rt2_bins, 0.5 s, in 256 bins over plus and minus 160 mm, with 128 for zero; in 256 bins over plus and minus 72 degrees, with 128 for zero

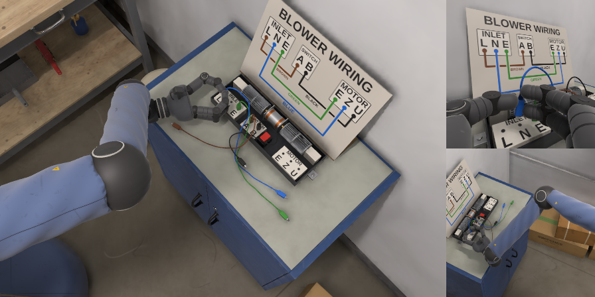R 998 -370 101, 82 -57 -3, -57 -82 -3, 4, tips 0 -15 158, 15 9 160, -15 14 160. Base. Camera 536 -735 1184, 28 23 -93, 64 -77 0

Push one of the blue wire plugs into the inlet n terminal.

0 137 121 113 121 127 125 255 128 128 128 128 128 128 128 128 128 128 128 128
